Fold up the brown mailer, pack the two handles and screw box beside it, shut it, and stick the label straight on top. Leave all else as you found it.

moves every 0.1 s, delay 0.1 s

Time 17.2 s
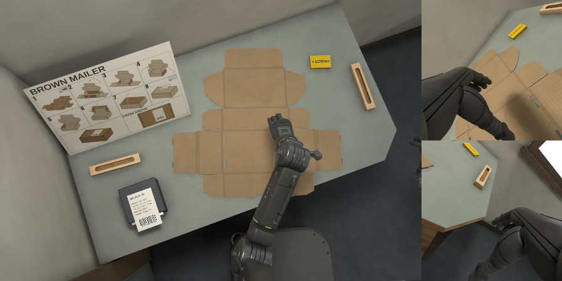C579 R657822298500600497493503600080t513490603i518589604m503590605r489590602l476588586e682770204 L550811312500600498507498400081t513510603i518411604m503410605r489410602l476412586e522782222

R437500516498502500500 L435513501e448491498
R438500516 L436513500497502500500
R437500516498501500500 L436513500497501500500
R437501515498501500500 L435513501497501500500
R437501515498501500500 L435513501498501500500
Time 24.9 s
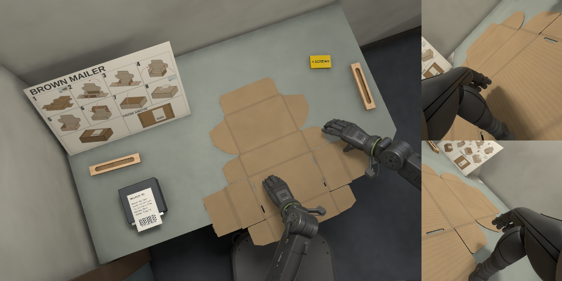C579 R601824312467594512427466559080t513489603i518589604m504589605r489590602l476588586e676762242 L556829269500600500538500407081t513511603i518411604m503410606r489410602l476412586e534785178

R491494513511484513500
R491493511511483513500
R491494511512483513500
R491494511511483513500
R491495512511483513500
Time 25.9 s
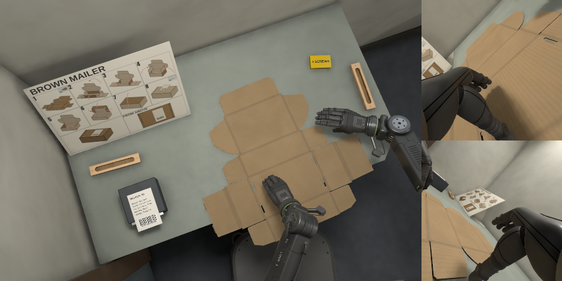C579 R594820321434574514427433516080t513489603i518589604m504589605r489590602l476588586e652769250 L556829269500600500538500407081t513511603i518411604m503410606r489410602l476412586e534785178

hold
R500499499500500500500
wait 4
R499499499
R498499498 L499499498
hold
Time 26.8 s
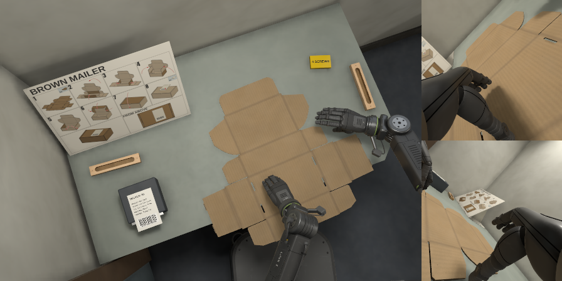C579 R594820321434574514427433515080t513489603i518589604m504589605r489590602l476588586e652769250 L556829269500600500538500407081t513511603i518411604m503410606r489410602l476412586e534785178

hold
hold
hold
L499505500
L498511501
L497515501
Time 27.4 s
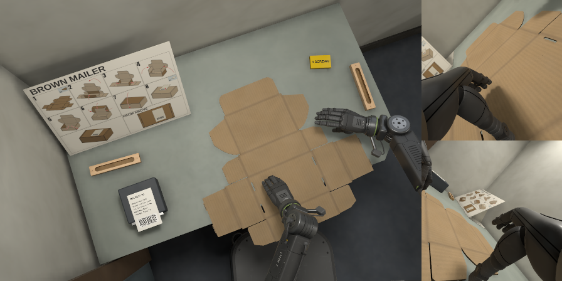C579 R593820321434574514427433516080t513489603i518589604m504589605r489590602l476588586e652769250 L556830269500600500538500407081t513511603i518411604m503410606r489410602l476412586e534785178

L497515501501499500500e495501504
L498511500504499502500e489501502
R499500500 L499505499509500504500e483500500
R498504501 L500501497512500505500e479500498
R497509501500499500500 L500500496514500505500e478499499
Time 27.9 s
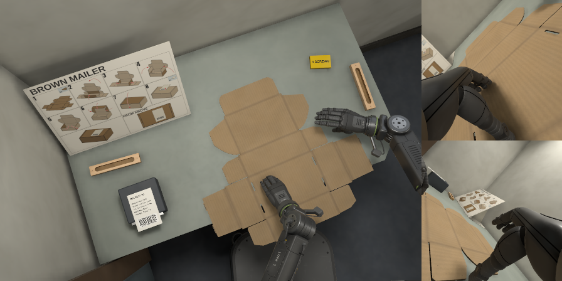C579 R593820321434574514427433515080t513489603i518589604m504589605r489590602l476588586e652769250 L555834270497600506538506408081t513511603i518411604m503410606r489410602l476412586e531785178

R496513502 L500501496514500505500e478500501
R494513502 L500502497514500505500e480500502
R490509499 L500502497510500504500
R485504495 L500502498t500498501m500500499
R483501493
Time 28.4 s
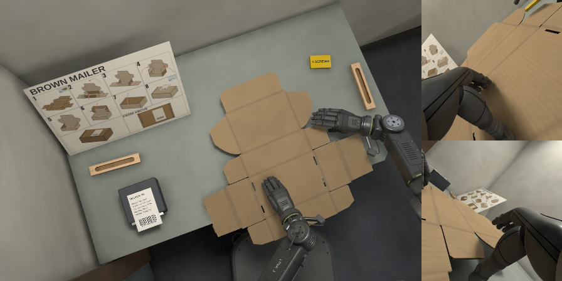C579 R591824322434574513428433515080t513489603i518589604m504589605r489590602l476588586e645767255 L555833269491597523538525411081t513512603i518411604m503410606r489410602l476412586e523785178

R482498492 Lt500497501
R486490494
R491482494
R493474494500500499500e526503487 Lt501497501m500501501
R493470491500500498500t503502501 Lt502496501
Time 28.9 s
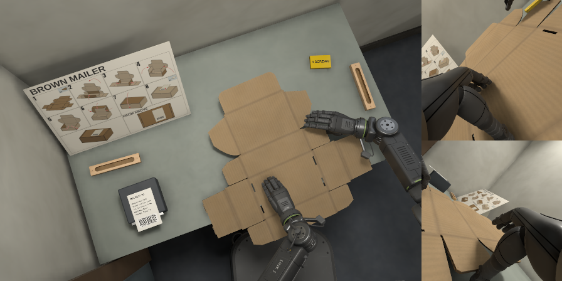C579 R586821320435574513427433515080t510487602i518589604m504589605r489590602l476588586e647770251 L555833269490597523537525411081t511512603i518411604m503410604r489410602l476412586e522785178

R488469489499500497500t504503501 Lm501501501
R483471487499500496500 Lt502495502
R475478487499500494500t503503501 L499503500498500499500m501502501
R469487487499500493500 L498503501495500498500t502495502
R464499489498500492500 L498503502492500497500
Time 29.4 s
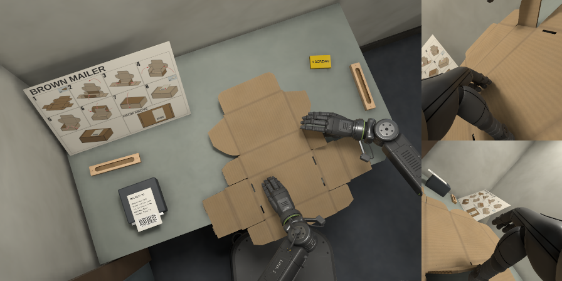C579 R580811315440579512423438515080t513490603i518589604m504589605r489590602l476588586e657770247 L555833269491597522537524410081t512511603i518411604m503409605r489410602l476412586e522785178

R461509491498500492500 L498502502489500496500t503495502
R462520493498500491500 L498502502488500495500m500503501
R466528495498500491500t501501500e473500512 L498502502488500495500
R472532495498500492500e472500509 L499501502489500495500m500501500
R479532496499500493500 L499501501491500496500
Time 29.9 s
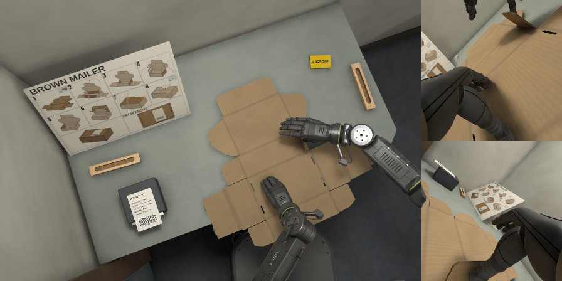C579 R564819312451586510415450517080t513491603i518589604m504589605r489590602l476588586e649770251 L555834270498600505539506408081t513511603i518411604m504412606r489410602l476412586e523786182

R485529496499500494500 Lm500499499
R490526497499500494500t500499500 L499498500497501499500
R494517498t499500499 L496485500500503500500m500499500e491500501
L492471500503505500500t499500500e485498498
L487468500508511501500t498503499e477495490
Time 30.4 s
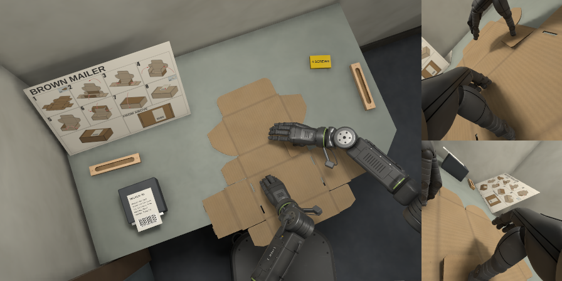C579 R560828311457590508412456518080t514490603i518589604m504589605r489590602l476588586e642770252 L554832270500600501537501407081t515507605i518411604m504410605r489410602l476412586e523786183

R501498499t500502501 L483474500511515502500t498504499
R504479500500500498500t500503501 L479482501514519502500
R508459500499501496500t499504501 L477486502515520502500
R512450495499503494500 L476488502515520502500
R515455487498506493500t499500500 L476489504515520502500
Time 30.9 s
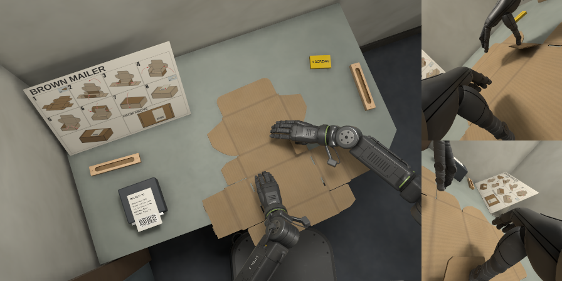C579 R562820312460591508410460519080t513493603i518589604m504589605r489590602l476588586e646768254 L547822271499598518515517403081t513511603i518411604m504410605r489410602l476412586e509783179

R516471478496512492500t500497500 L474490506515520501500
R515485472495517493500 L472492510515520499500
R514496468495520493500t500497500 L469495514515520497500
R513501466495522493500 L467498517515520496500
R514503467495523493500 L466499520515520496500
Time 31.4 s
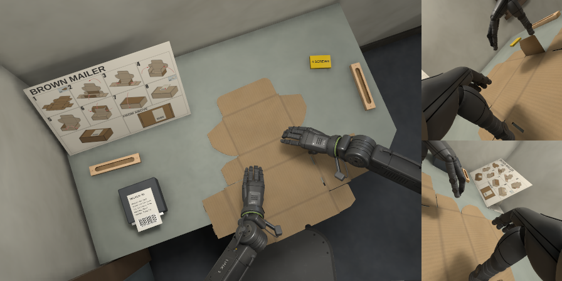C579 R568812302473596510412471537080t513490603i518589604m504589605r489590602l476588586e663761255 L536819276507592537488538408081t513511603i518411604m504410605r489410602l476412586e488773177

R515504468496524492500 L465499521515520495500
R515506470496524492500 L465500522515520495500
R513509472496524491500 L465500523515520494500
R512513474495524492500 L466501523515520495500
R510516476494524493500 L467500521515519495500
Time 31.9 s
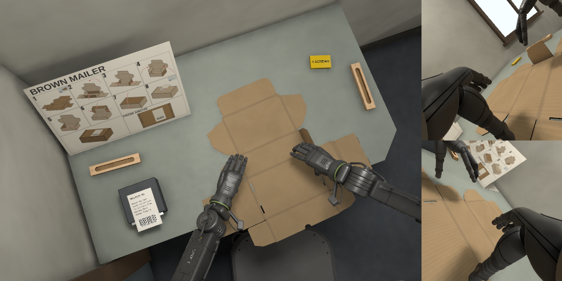C579 R575815289489599510429485569080t513489603i518589604m504589605r489590602l476588586e664774235 L520819286528581552465559427081t513511603i518411604m504410605r489410602l476412586e477767184

R507521478493523494500 L477500515511513496500
R506524481493523495500 L488499507
R505527483493523495500e478516478
R504526484493522495500e478514480
R502519488495516496500e483509487
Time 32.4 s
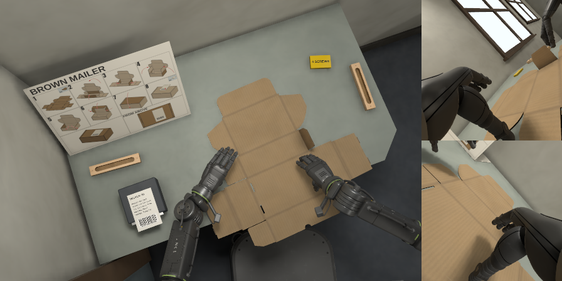C579 R577823281497600503452496588080t513489603i518589604m504589605r489590602l476588586e659780226 L514819290537574556460567438081t513511603i518411604m504410605r489410602l476412586e478768188

hold
hold
hold
hold
hold
hold
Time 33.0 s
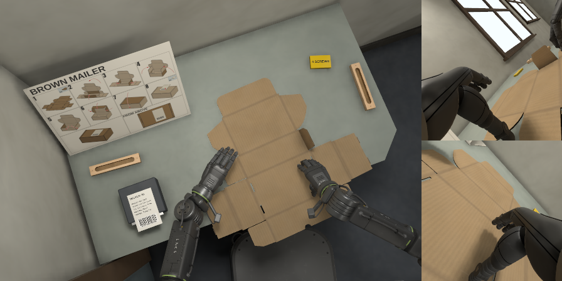C579 R578827279500600500462500592080t513489603i518589604m504589605r489590602l476588586e654782223 L514819290537574556460567438081t513511603i518411604m504410605r489410602l476412586e478768188

L501499499
R501500500 L502499499
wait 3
R500506499
R499514499500499500500
R498520499
R498521499501498501500
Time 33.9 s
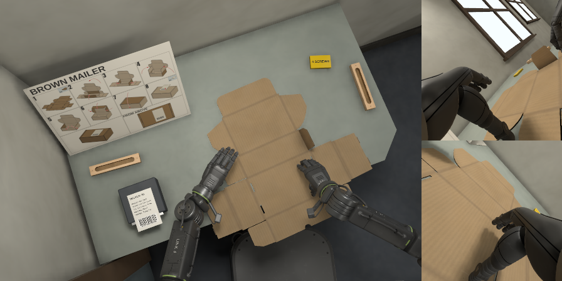C579 R578829279500600500461500592080t513489603i518589604m504589605r489590602l476588586e654782222 L515819290537574556460567438081t513511603i518411604m504410605r489410602l476412586e478768188

R499515498505498502500
R500507497509499504500 L500500499
R501502496512500505500 L499505498
R502500496514500506500 L498510496500499500500
R502501497515500506500 L498514496
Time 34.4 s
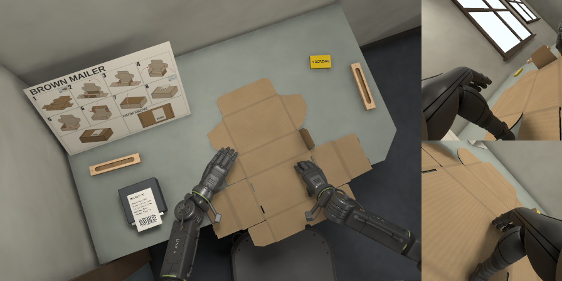C579 R577834279497600507460492591080t512489603i518589604m504589605r489590602l476588586e654783219 L514819290537574556460567438081t513511603i518411604m504410605r489410602l476412586e478768188

R502502497514500506500 L499515496500498500500
R502503498510500505500 L504511500
Rt501502501 L511506503
Rt502503501 L516501507500500501500
Rm500500501 L518498508
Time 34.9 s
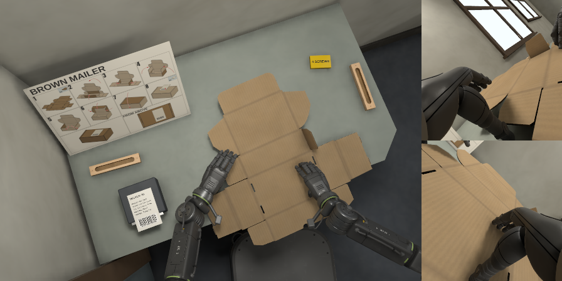C579 R577833279490597522461475589080t512488603i518589604m503590605r489590602l476588586e656783212 L515824289536574557461567437081t513511603i518411604m504410605r489410602l476412586e481771188

L515490506
L512482503
Rt503504502 L511474501499500500500t506495502
L512470500498500500500t508494503
Rt504505502 L517469501497500501500t509492504
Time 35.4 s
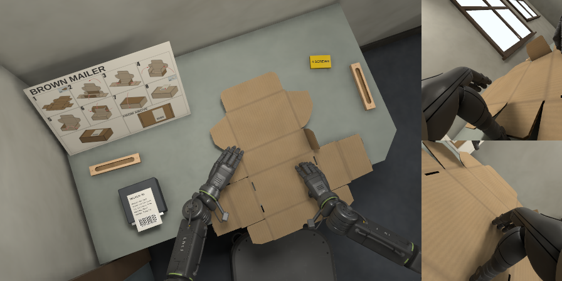C579 R577833279490597522461475589080t511487602i518589604m503590605r489590602l476588586e656783212 L520820291535575556460566437081t507516601i518411604m504410605r489410602l476412586e480770189

R501505500501500500500m501499500 L522471503496500502500t509492504
R501505501499500499500t505505502 L528478509495500503500t507494502
R501505501496500498500t505506502m501498500 L531487514494500504500
R500504502492500497500 L532500518493500504500
R500504502490500496500m501497501 L532510521492500505500t501499500
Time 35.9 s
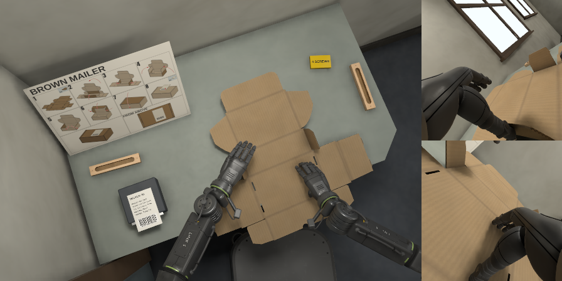C579 R577833279491597521460478589080t512488603i518589604m503591605r489590602l476588586e656783213 L529810294533579552457561433081t516507604i518411604m504410605r489410602l476412586e473763195

R499504502489500496500 L530521521492500505500t500500501
R499503502489500495500 L527527520492500505500t499500500
R499502502489501496500t504506502m500497501 L522531516493500505500t499500500
R500502501491501496500m499500500 L517532512494500504500t499500500
R500501500 L513529507495500503500t499501500
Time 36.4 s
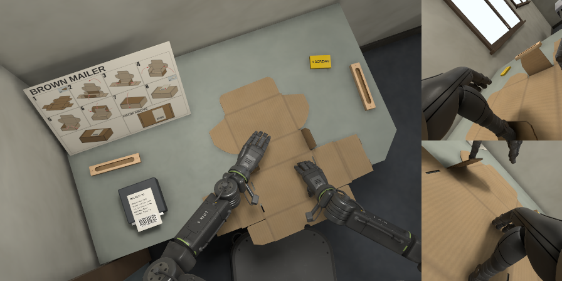C579 R577834279498600505459495591080t513489603i518589604m504588606r489590602l476588586e654783220 L540818302527586543454550427081t515509604i518411604m504410605r489410602l476412586e476764212

R500500500497499499500t502504501e500498508 L509525504495500503500
R499496501499494499500t500502500m499501500e505496512 L505517502t499502499
R498491502499488500500t499500500
R496490503500482500500t498496499 Lt499502499
R495493503500478500500t497495499 L500499499500500501500
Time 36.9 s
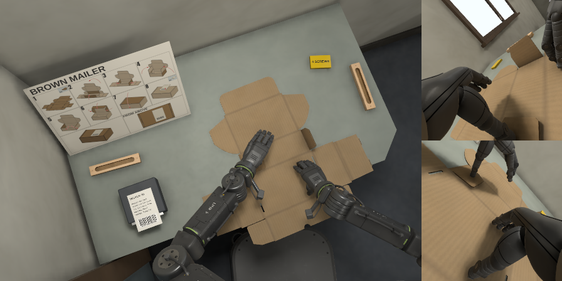C579 R576833279500600500455500589080t516494605i518589604m503590605r489590602l476588586e654782224 L543827304524590537452544424081t513510603i518411604m504410605r489410602l476412586e480766218

R495496504500475500500 L497480497499500501500e484481509
R495498504499475500500 L494460494497499502500t499494501i500503501m500503500r500503500l500502501e471464513
R495498504499475500500 L494449484497497502500t500487501i500508501m500509500r500508500l500506503e466459507
R495499503500475500500 L497454472498495502500t500484501i500512501m500512500r500512500l500508504e472470493
R495499503500475501500 L504471456501490501500t500487500i500512500m500512500r500512500
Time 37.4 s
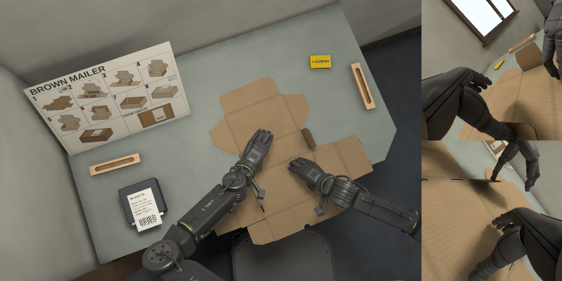C579 R574831281501600500425501567080t513489603i518589604m503590605r489590602l476588586e659776236 L542816302521591535452540422072t512501604i518417606m504416605r490416602l476416588e470755220

R495499503500475501500 L510487444505485499500t500494500i500511500m500512500r500512500l501506503
R495499503500475501500 L514499436508481498500t500496500i500500499m500501500r500506500l501507502
R495499504500475500500 L516503433509479497500t501486499i500504500m500503500r500505500l500509502e516532437
R495499504500475500500 L516505431510478497500t500497500i500502500m500502500r500502500l500502501e521529438
R494499504500475500500 L517505431510478497500i500506500m500505500r500503500l499501499
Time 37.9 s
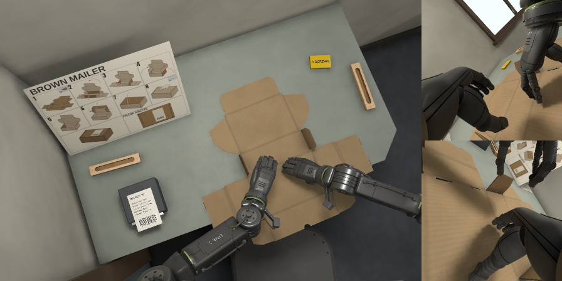C579 R572831283500600500408500539080t513489603i518589604m503590605r489590602l476588586e660770245 L545812282514589543468545417050t513489604i518427605m504426605r490429602l478428593e471761203

R494499504499475500500 L517505430510478498500t500502500i500501500m500501500l500500499
R494498504500475500500 L517506431510478498500t501490499i500505500m500502500l500501499
R495498504500474500500 L518511434510478498500t500501500i500501500m500503500e539519448
R495499503500474500500 L519518439510479498500i500501500l499498498e547518450
R495500503499474501500 L521530447510479499500e560518449
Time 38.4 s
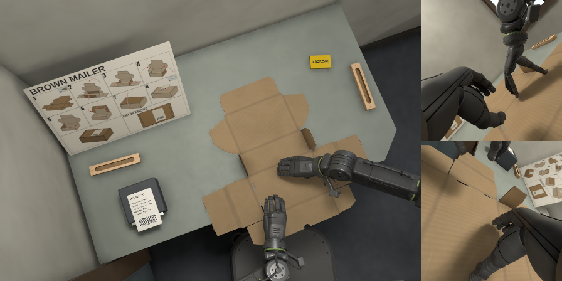C579 R569831285500600500400500504080t513489603i518589604m503590605r489590602l476588586e656763256 L551815255501582557496557418038t513483604i517433605m504431605r490431602l478433594e484771180

R495500503499476501500 L523541455510479501500e574517450
R496504502500482501500 L525550462510479502500e586516458
R497509501500489500500 L525552467509480502500e586513474
R498513500 L519538476506486501500e562509488
R499515500 L511521486
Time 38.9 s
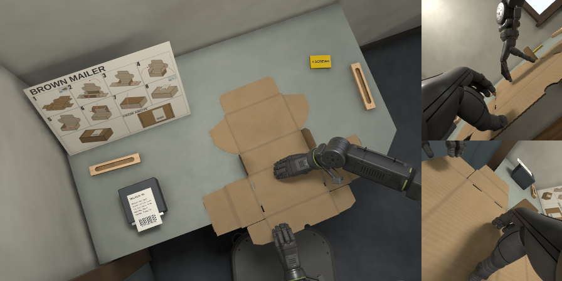C579 R567832286500600500403500474080t513489603i518589604m503590605r489590602l476588586e648762260 L560831237482572567519569430043t513488604i518433605m504433605r490432602l477430592e513778162

R500511499
hold
Rm500500501
R500508499
Rm500500502
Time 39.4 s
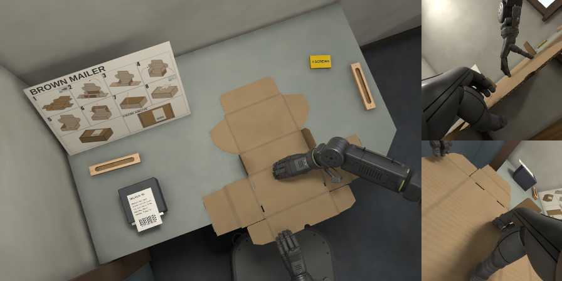C579 R567834286498600500404498473080t513489603i518589604m503590604r489590602l476588586e647763259 L563836233477570567523571433043t513488604i518433605m504433605r490432602l477430592e522779162

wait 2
Rm500501502 L499500501
Rt500502501 L498500502
Rm500501503 L497500502
hold
Rt500502501
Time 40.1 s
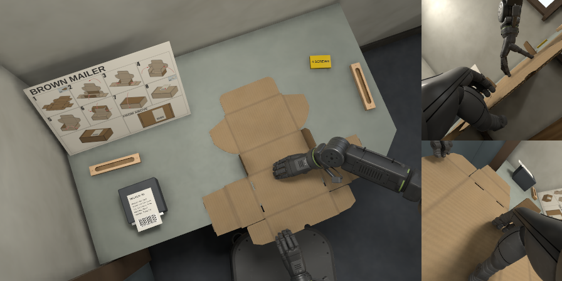C579 R567834286497600500404497473080t513489603i518589604m504589605r489590602l476588586e647763259 L562836234477571567523571433043t513488604i518433605m504433605r490432602l477430592e521779162

hold
hold
L493500514500502500500e499499499
Rm499502501 L487498526500503500500e495500501
L487490527e489499502
L491481519e486498500
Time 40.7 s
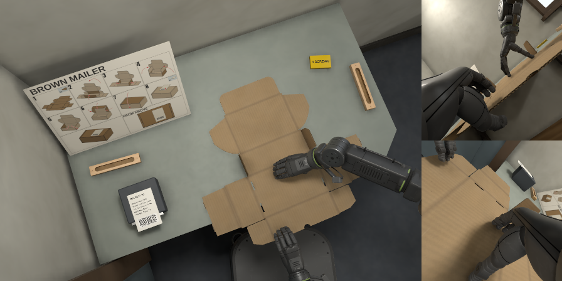C579 R567834286497600500404497473080t513489603i518589604m504589606r489590602l476588586e647763259 L561836237478571567522571433043t513488604i518433605m504433605r490432602l477430592e521779162

L495471511499501500500
Rm499502500 L496466509498500499500
L494462513498500499500
Rt500502501 L491463519497500499500
L488467528497500499500t500494500
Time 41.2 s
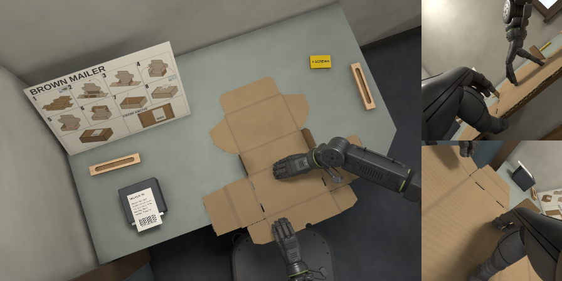C579 R567834286497600500404497473080t512489603i518589604m503589605r489590602l476588586e647763259 L558824244480572566521569431049t513494604i518433605m504433605r490432602l477430592e515777159

L485473535496500499500t500492501
L484481540495500498500t500490501
L483490543495500498500t500488500
Rt501502501m501502502 L483500543494500498500t500487500
L484508540494500498500t501487499
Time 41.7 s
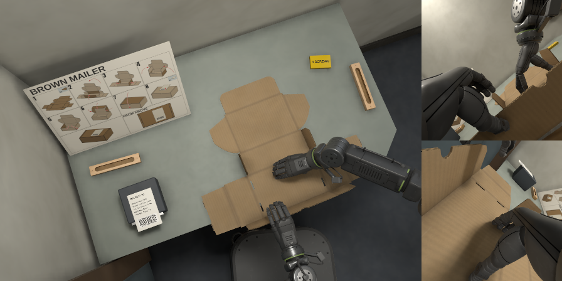C579 R567834286497600500404497473080t512490603i518589604m502590605r489590602l476588586e647763259 L553815256481577561523564427050t512495605i518433605m504433605r490432602l477430592e513778161

Rm502501502 L486514534494500498500t502487499
Rm503500501 L489516528495500498500
L492514518496500499500t502491499
Rm504499501 L495508510496500499500
Rt501500500 L500498497495500499500t502495500
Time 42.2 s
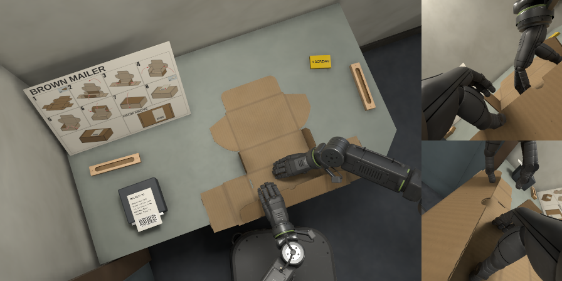C579 R567834286497600500404497473080t513491604i518589604m501591605r489590602l476588586e647763259 L548820269483582555524558422040t512485604i518433605m504433605r490432602l477430592e514781169

Rm505498502 L504490487494500498500t501496500
L509486477493500498500t501497500
Rm505498502 L511485468494501498500t501499500
Rt499500500 L508483460494505498500t501501500
Rm505497501 L502481454495509499500t500502500e474477470
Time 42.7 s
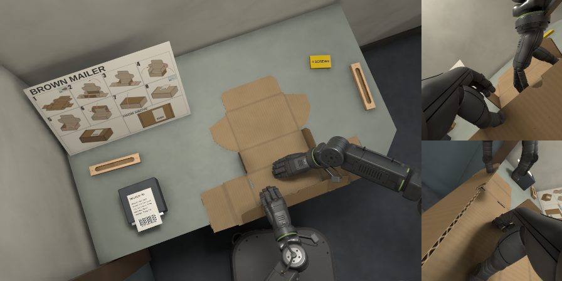C579 R567834287497600500404497474080t514490603i518589604m502591605r489590602l476588586e647763259 L550816263485587548525550417038t513483604i518433605m504433605r490432602l477430592e514779165

L494490449498508500500t500503500e466471468
Rt499499499 L488501446502505500500t499503500e466468469
Rm505496502 L485512443505502501500t499504500e470467471
Rt499500500 L483516443506500501500e473469476
Rm506496502 L483519446507500501500
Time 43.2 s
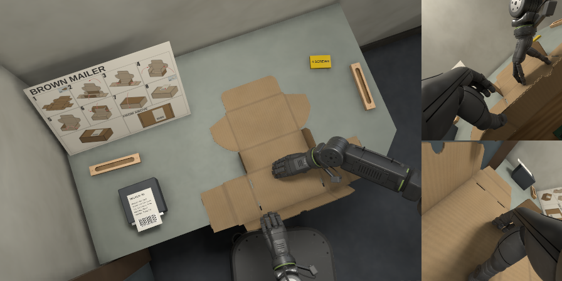C579 R567834287497600500403497474080t513489603i518589604m502591605r489590602l476588586e647763259 L548814243490587548518549415042t513487604i518433605m504433605r490432602l477430592e503768152

L483522453506500501500
L483532473504500501500
Rt499501500 L485539492
Rm503495502 L489533504
L494519505
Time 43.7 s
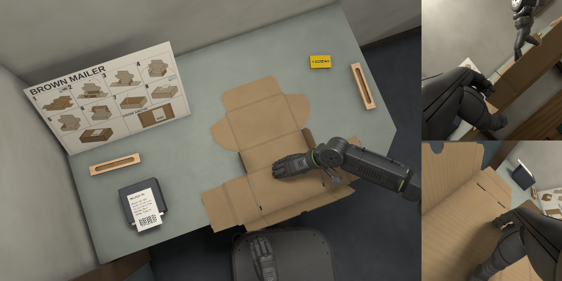C579 R566834286497600500404497474080t512489603i518589604m506591605r489590602l476588586e647763259 L541824227489583554517556419044t513489604i518433605m504433605r490432602l477430592e496762148

Rt500502500
Rt500502501m501494503
Rt500503501m501493503
Rt501504501
Rm500493502
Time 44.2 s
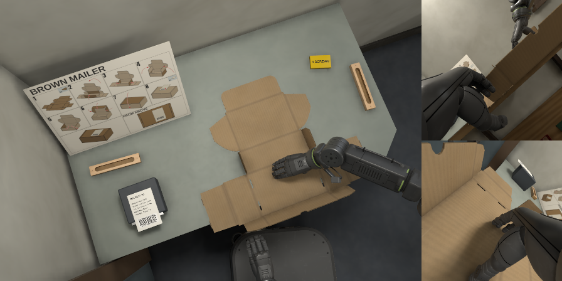C579 R567834286497600500404497473080t512489603i518589604m506591605r489590602l476588586e647763259 L540829228488583554517555419044t513489604i518433605m504433605r490432602l477430592e496764150

Rt501504501
Rm499492502 L501500500
Rt501505502
Rm499491503
Rt502506502m499491503
Rm499491503
